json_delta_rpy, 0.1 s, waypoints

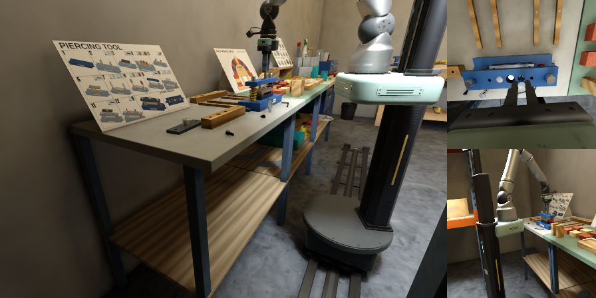R 443 -26 977, 2 -1 -100, -33 -94 1, 15. Base. Camera 429 1035 1020, 18 -91 -38, -98 -19 -3

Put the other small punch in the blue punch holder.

{"arm": {"position": {"x": 0.5, "y": -0.1, "z": -20.4}, "rotation": {"roll": 0.8, "pitch": 0.6, "yaw": 0.4}, "grip": 0.09}, "base": {"forward": -0.1, "left": -0.5, "turn_left": 0.0}}
